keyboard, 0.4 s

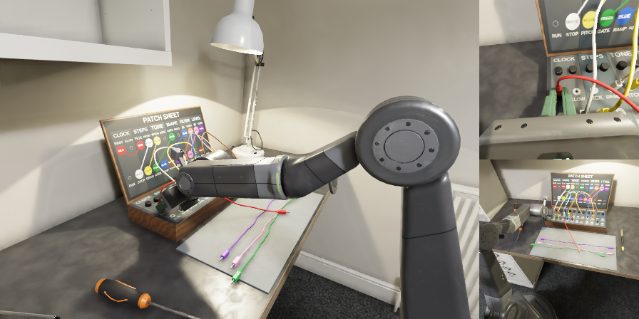R -192 365 617, -65 67 37, 49 0 87, 10. Camera 1183, 2 33 94, 100 -5 0

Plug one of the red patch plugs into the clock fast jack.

> w1 z15
